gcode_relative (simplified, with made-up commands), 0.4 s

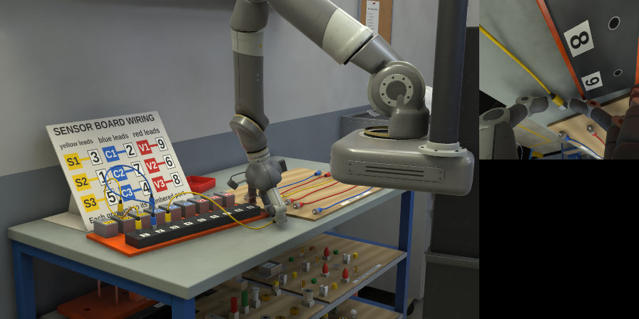R 385 -155 11, -22 -20 -96, 62 -78 2, 35, tips 0 -30 158, 30 125 157, 0 28 160, -30 122 159. Base. Camera -159 1385 506, 38 -90 -20, -92 -39 1

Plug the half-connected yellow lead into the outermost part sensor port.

G91 G1 X-0.1 Y0.1 Z-8.5 A0.0 B0.0 C0.0 S34.8
M100 (middle) 0.0 -0.5 1.2
